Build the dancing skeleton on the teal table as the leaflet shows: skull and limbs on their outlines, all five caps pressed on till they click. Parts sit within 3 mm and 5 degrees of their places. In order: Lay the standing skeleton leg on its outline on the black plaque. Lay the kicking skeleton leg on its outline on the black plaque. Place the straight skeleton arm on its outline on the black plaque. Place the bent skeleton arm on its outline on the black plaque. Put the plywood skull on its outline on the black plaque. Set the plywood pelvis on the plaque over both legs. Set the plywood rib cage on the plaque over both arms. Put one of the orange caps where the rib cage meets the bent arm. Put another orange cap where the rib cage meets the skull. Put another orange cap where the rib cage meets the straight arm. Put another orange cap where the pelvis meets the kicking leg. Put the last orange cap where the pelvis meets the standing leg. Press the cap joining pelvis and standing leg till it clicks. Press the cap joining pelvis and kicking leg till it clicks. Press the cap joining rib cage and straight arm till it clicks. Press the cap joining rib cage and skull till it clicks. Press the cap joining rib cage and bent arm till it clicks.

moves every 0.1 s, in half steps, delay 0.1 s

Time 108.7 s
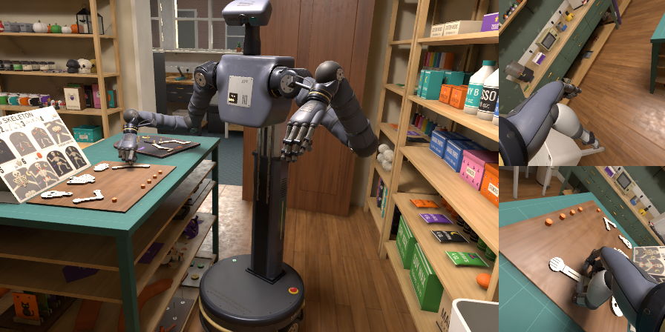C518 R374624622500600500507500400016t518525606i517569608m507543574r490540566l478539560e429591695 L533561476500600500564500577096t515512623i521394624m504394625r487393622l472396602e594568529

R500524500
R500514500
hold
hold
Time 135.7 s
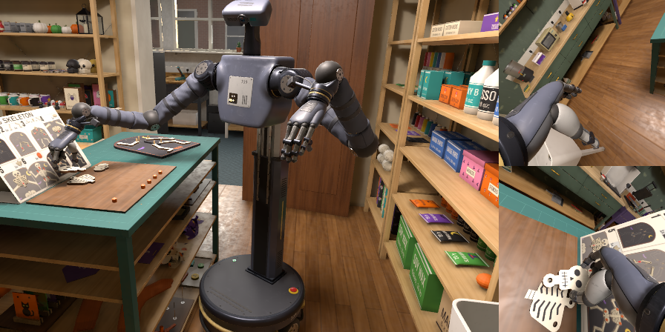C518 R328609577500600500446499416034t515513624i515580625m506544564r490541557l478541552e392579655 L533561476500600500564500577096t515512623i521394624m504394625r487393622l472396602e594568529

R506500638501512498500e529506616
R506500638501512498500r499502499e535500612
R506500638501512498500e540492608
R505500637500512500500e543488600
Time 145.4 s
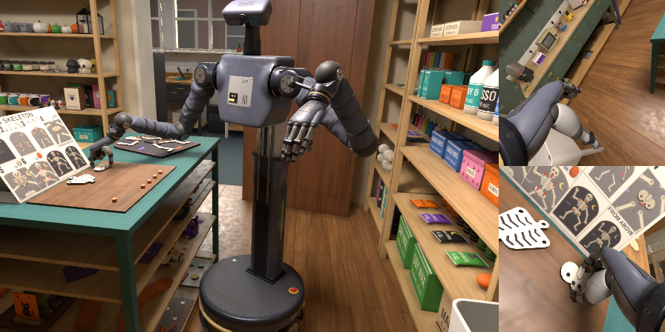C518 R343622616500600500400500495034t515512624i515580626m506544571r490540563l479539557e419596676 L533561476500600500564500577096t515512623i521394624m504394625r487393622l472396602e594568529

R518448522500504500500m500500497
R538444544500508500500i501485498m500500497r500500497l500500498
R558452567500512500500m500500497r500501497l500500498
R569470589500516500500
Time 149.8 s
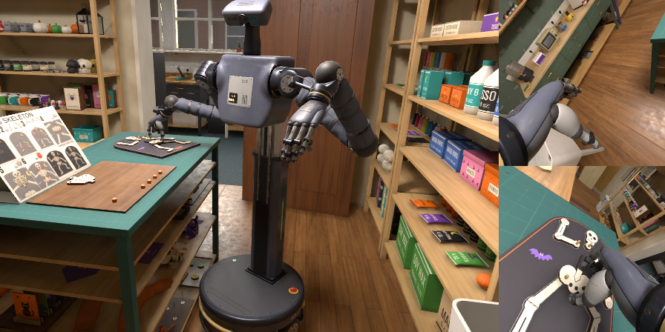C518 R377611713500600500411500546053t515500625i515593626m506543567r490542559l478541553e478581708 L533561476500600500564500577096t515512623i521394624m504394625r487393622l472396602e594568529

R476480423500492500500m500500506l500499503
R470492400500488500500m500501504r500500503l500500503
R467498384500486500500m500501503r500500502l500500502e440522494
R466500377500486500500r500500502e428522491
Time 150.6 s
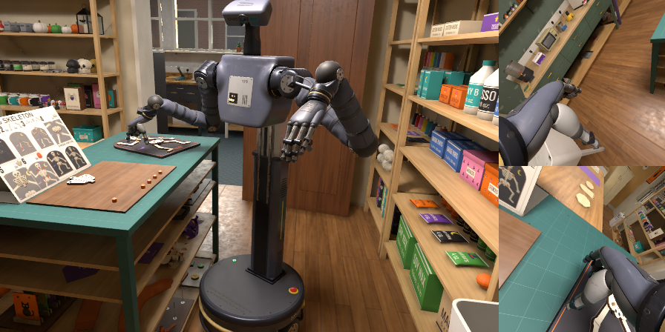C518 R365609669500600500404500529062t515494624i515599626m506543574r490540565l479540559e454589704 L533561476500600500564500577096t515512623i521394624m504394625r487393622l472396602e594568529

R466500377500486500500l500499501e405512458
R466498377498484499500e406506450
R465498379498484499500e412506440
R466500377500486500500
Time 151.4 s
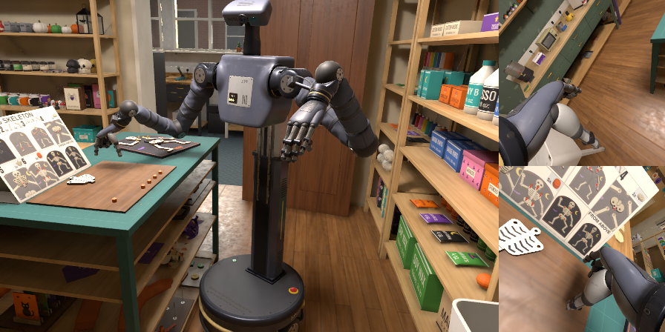C518 R349609614500600501400500507062t515494624i515599626m506543574r490540566l479539560e416593677 L533561476500600500564500577096t515512623i521394624m504394625r487393622l472396602e594568529

R467500380498486499500
R470500391497486501500
R475502404497488501500
R481514423497490501500
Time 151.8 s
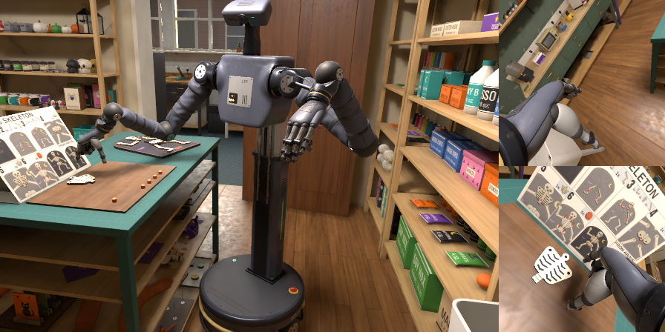C518 R342608589500600501400500497062t515494624i515599626m506543574r490540566l479539560e406592656 L533562475500600500564500577096t515512623i521394624m504394625r487393622l472396602e594568529

R485526441499492502500
R490534461
R495534479498498499500
R499526493
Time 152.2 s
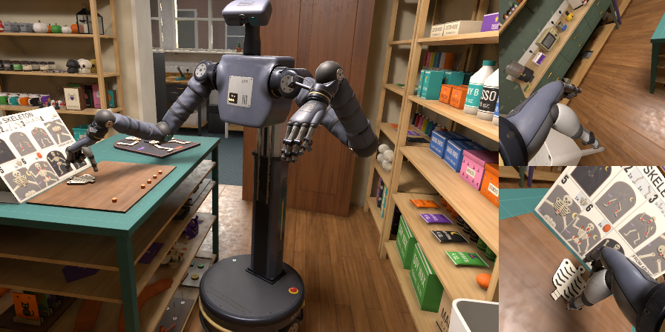C518 R339615577500600501400500492062t515494624i515599626m506543574r490540566l479539560e405591644 L533562475500600500564500577096t515512623i521394624m504394625r487393622l472396602e594568529

R501516498
R502508501
hold
hold
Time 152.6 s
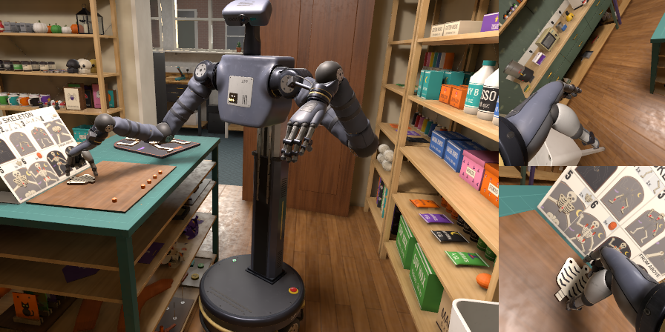C518 R339617577500600500400500492062t515494624i515599626m506543574r490540566l479539560e405591645 L533561476500600500564500577096t515512623i521394624m504394625r487393622l472396602e594568529

hold
R499512502
R500524500
R500528500
R500524500e503502508
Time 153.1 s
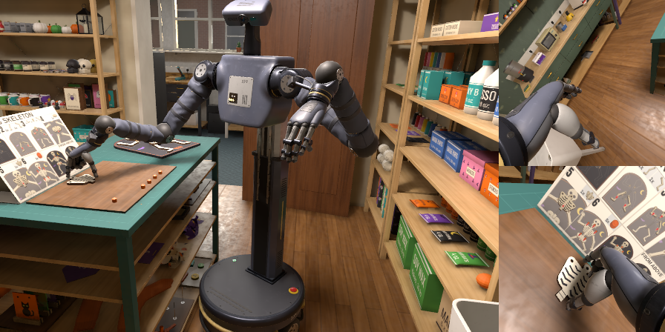C518 R339619577500600500400500492062t515494624i515599626m506543574r490540566l479539560e406592645 L533561476500600500564500577096t515512623i521394624m504394625r487393622l472396602e594568529

R500514500
hold
hold
Rt500505500i500496500
hold
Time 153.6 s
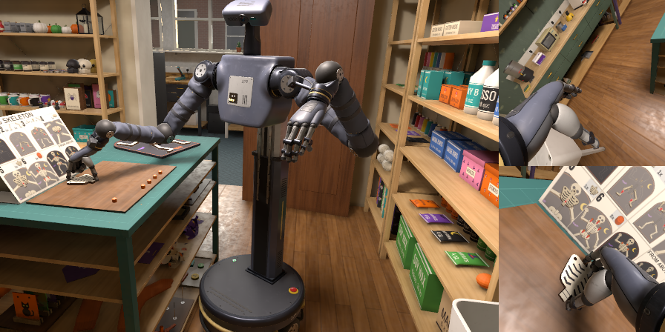C518 R339623577500600500400500492062t515494624i515599626m506543574r490540566l479539560e406592646 L533561476500600500564500577096t515512623i521394624m504394625r487393622l472396602e594568529

Ri500496500
Rt500504500i500496500
Rt500505500i500495500
hold
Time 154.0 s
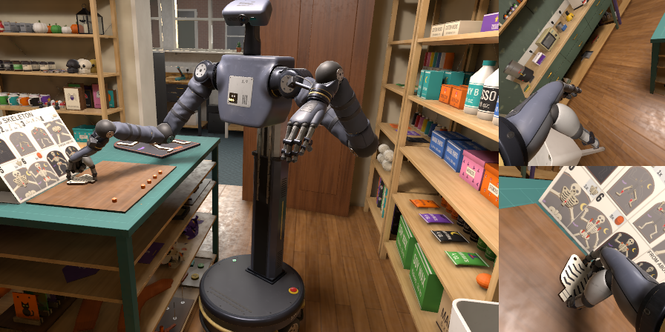C518 R339623577500600500400500492055t515499624i515595625m506543574r490540566l479539560e406592646 L533561476500600500564500577096t515512623i521394624m504394625r487393622l472396602e594568529

Rt500505500i500495500
Rt499500500i500499500
Rt500505501i500494501m500500499l500500499
Rt501511501i501489501m500500497r500500497l501500498
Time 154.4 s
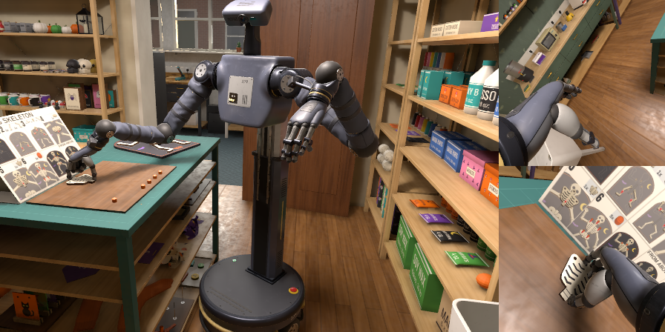C518 R339622577500600500400500492051t515502624i515592625m506543574r490540566l479539560e406592646 L533561476500600500564500577096t515512623i521394624m504394625r487393622l472396602e594568529

Rt501516500i501485500l501500497
Rm500500497r500500497
R500496500i501486500m500500497r500500497l501500497
R502486501t501515499i501485500m500500497r500500497
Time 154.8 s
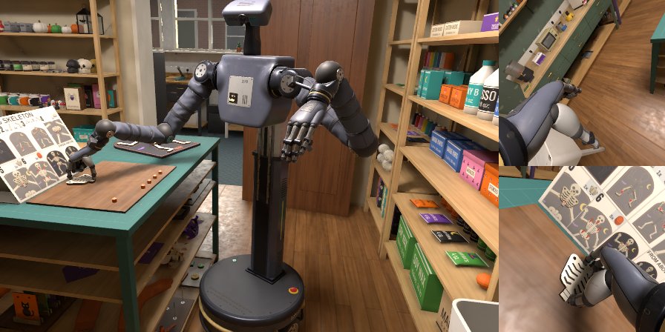C518 R339622577500600500400500492048t515504625i515590625m506544571r490540563l479539557e406592646 L533561476500600500564500577096t515512623i521394624m504394625r487393622l472396602e594568529

R504468509m500500497r500500497l500500498
R511448526t500515500m500500497r500500497l500500498
R523442552
R534452578500502500500m500500497r500501498l500501498
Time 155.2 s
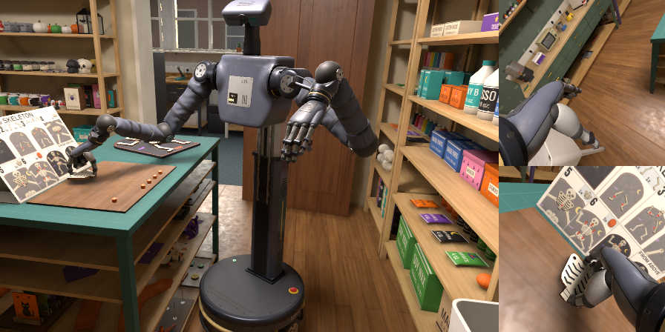C518 R340616580500600500400500492048t515504624i515590625m506544567r491540560l479539554e405591648 L533562475500600500564500577096t515512623i521394624m504394625r487393622l472396602e594568529

R542470602500504500500
R546486617500504500500
R546496626501504498500t502515500m500501498r499501499l500501499
R544500630501506498500e555494617
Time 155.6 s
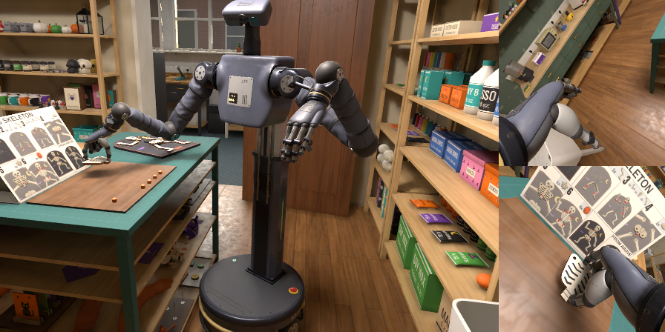C518 R348609600499600499400499494048t515504625i515590625m506544564r491540558l479540552e411593666 L533561476500600500564500577096t515512623i521394624m504394625r487393622l472396602e594568529

R540500630501506498500
R535500630501504498500t501515500r500501499l500501499
R532500633501504498500
R529502633502506501500
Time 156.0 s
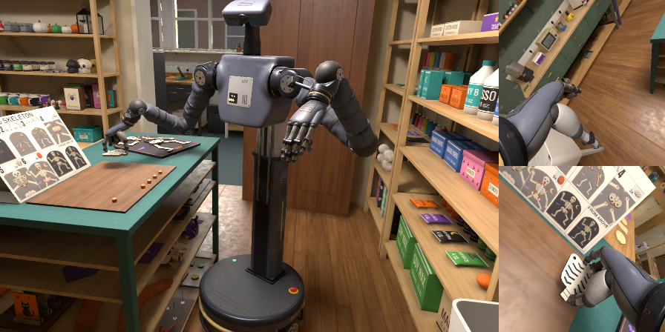C518 R358608632500600499400500498048t515504625i515590625m506545563r490541557l478541551e430590696 L533561476500600500564500577096t515512623i521394624m504394625r487393622l472396602e594568529

R524502633502506501500r500502499
R520500633501504498500
R513500634501504498500
R508502634502506501500
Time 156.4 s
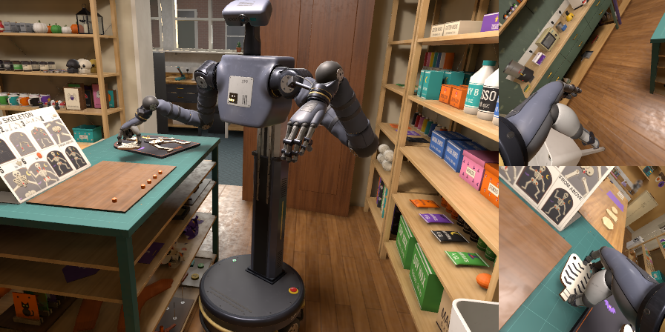C518 R363608658500600499400500501048t515504625i515590625m506545563r490543556l478541551e447587706 L533561476500600500564500577096t515512623i521394624m504394625r487393622l472396602e594568529

R504500634502506501500e566464533
R501500635500506500500
R498500633500504500500
R491500632502504501500e521484511
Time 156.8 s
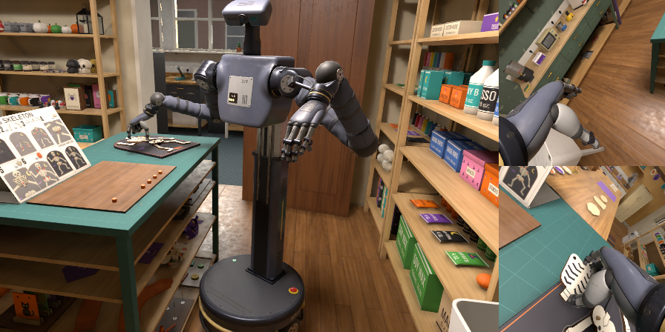C518 R364608692500600499400500506048t515504625i515590625m506545563r490543556l478541551e463577715 L533561476500600500564500577096t515512623i521394624m504394625r487393622l472396602e594568529

R489500624502506501500e505502498
R488502608e495498502
R488506586500504500500
R489512566
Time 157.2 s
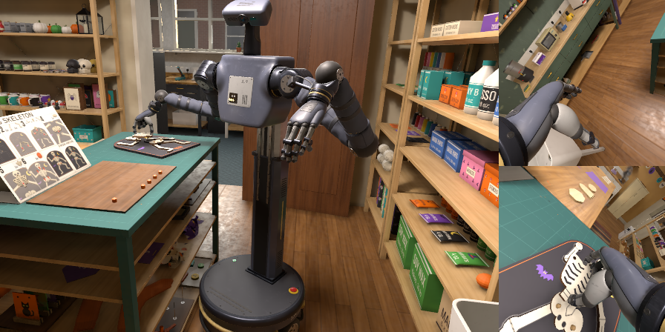C518 R362609715500600499400500508048t515504625i515590625m506545563r490543556l478541551e464577715 L533561476500600500564500577096t515512623i521394624m504394625r487393622l472396602e594568529

R493516546
R496514525
R497508510
hold
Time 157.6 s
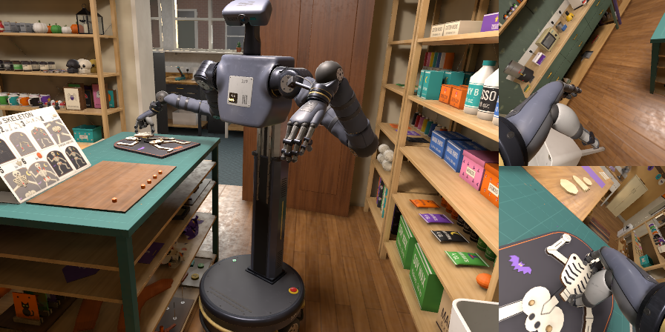C518 R360612726500600499400500509048t515504625i515590625m506545563r490543556l478541551e462576717 L533561476500600500564500577096t515512623i521394624m504394625r487393622l472396602e594568529

hold
hold
R503504499504506500500
R503508499507512499500
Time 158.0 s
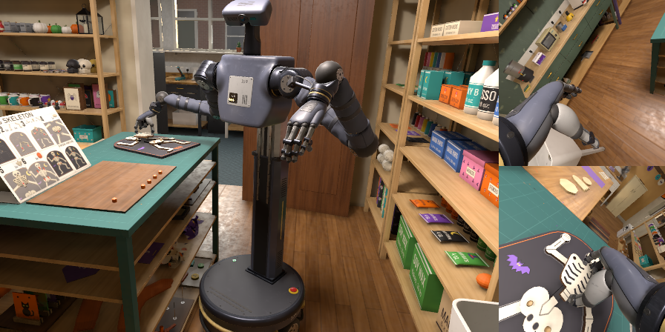C518 R360612726500600500401500510048t515504625i515590625m506545563r490543556l478541551e462576716 L533561476500600500564500577096t515512623i521394624m504394625r487393622l472396602e594568529

R501510498
R501514498
R500518500
R500518500
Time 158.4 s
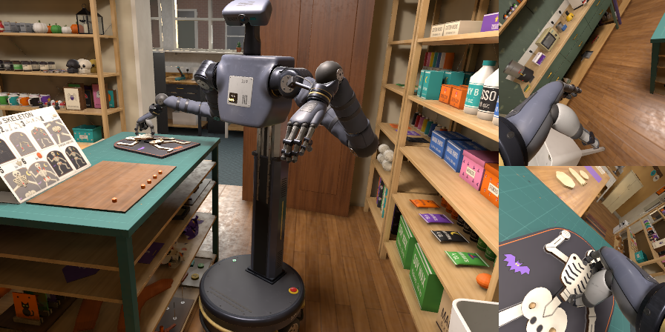C518 R360615726500600503401500515048t515504625i515590625m506545563r490543556l478541551e463578715 L533561476500600500564500577096t515512623i521394624m504394625r487393622l472396602e594568529

R500518500
R500516500
hold
R500502500
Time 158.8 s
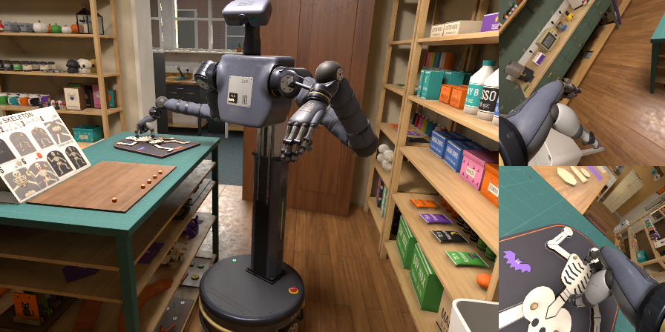C518 R360619726500600503401500515048t515504625i515590625m506545563r490543556l478541551e463579714 L533561476500600500564500577096t515512623i521394624m504394625r487393622l472396602e594568529

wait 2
Rt500508500i500493500
Rt500501500i500499500
Rt500498500i500501500
R500498500t500497500i500502500
R500492500t500496500i500504500
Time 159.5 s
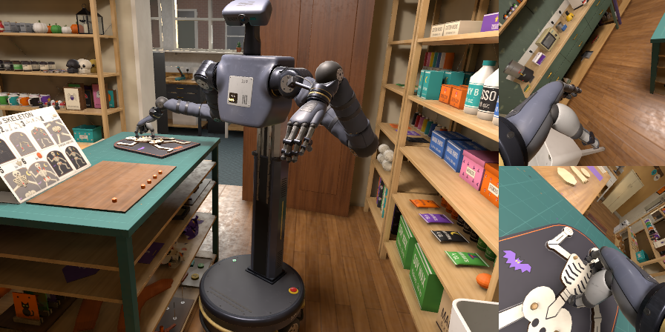C518 R360619726500600503401500515051t515502624i515592625m506545563r490543556l478541551e463579714 L533561476500600500564500577096t515512623i521394624m504394625r487393622l472396602e594568529

R500486500t500493500i500508500m500499503r500499502l500499501
R500476500i500506500m500499506r500496504l501497503
R502468501r500499505l501498505
R500472500m500500506r500499503
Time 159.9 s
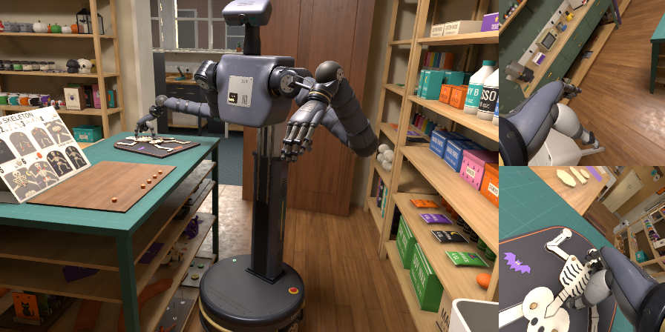C518 R360616726500600503401500515061t515496624i515599625m506544566r490542558l478540552e463578715 L533561476500600500564500577096t515512623i521394624m504394625r487393622l472396602e594568529

R500482500m500500506r500501505l500500502
Rl500501503
hold
R500500500r500500502l500500503
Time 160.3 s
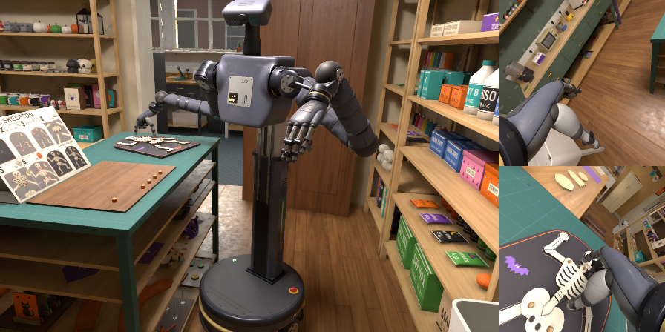C518 R360611726500600503401500515062t515495624i515599625m506543574r490541564l479539557e462576716 L533561476500600500564500577096t515512623i521394624m504394625r487393622l472396602e594568529

hold
R501498498t500504500i500495500r500499502
R500492487500496500500t500512500i500487500
R499486470500490500500t500512500i500488500
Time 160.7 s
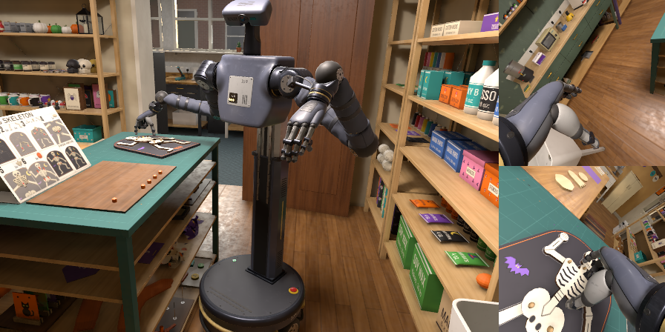C518 R360611725500600503401500514054t515499625i515593625m506544574r490541566l478539559e462576716 L533561476500600500564500577096t515512623i521394624m504394625r487393622l472396602e594568529

R500488442500480500500t500511500i500488500
R502492416500472500500t500511500i500488500
R504496394500466500500t500511500i500488500
R509498381498462499500t500510500i500488500
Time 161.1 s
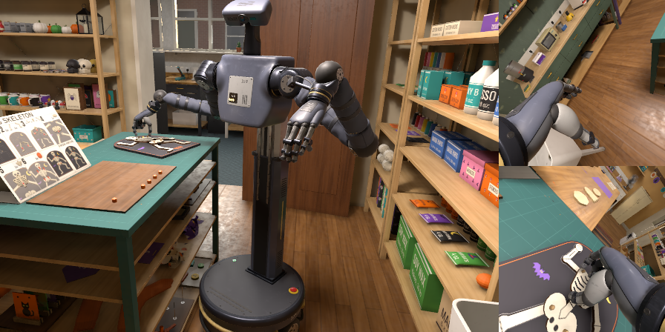C518 R360609711500600503400500497034t515512625i515579625m506544574r490540566l478539559e463576716 L533561476500600500564500577096t515512623i521394624m504394625r487393622l472396602e594568529

R514500375498460499500t500509500i500489500
R518500377498458499500t500509500i500495500
R522500377498458499500t500499500
R527500377498460499500t500504499i501493499m500500499r500500499
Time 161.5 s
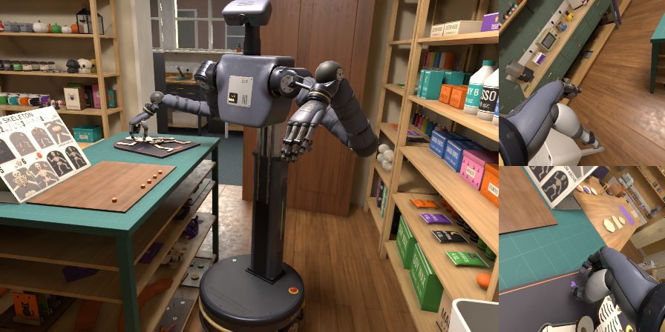C518 R364609684499600503406500467018t515523625i515568626m507544574r490540566l478539559e461577716 L533561476500600500564500577096t515512623i521394624m504394625r487393622l472396602e594568529

R530500379498460499500t500503500i500498500m500500501
R534500380498460499500t500504499i500497499m500500501
R538500380498460499500t501509498i501493498m500500498r500500498l501500498
R542500382498460499500t500501500i500499500m499500500r500500501l501500500
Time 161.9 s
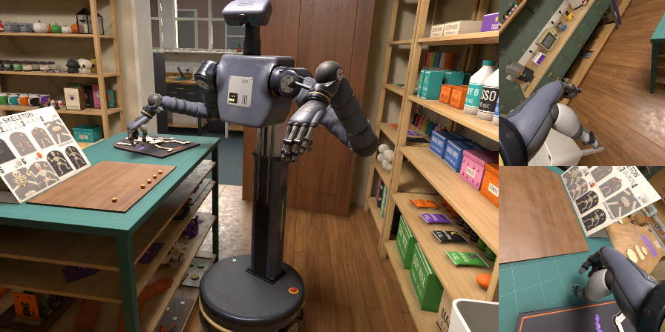C518 R371609657499600502420500440013t515526624i515565625m507543574r490540566l478539559e455578715 L533561476500600500564500577096t515512623i521394624m504394625r487393622l472396602e594568529

R545500384498460499500t500505499i500496499m500500499r500500499l500500499
R550500384498460499500t500507498i501494498m500500497r500500497l500500498
R553500386498460499500t499499501i499504501m500500501r500500501l500500501
R557500388496462498500
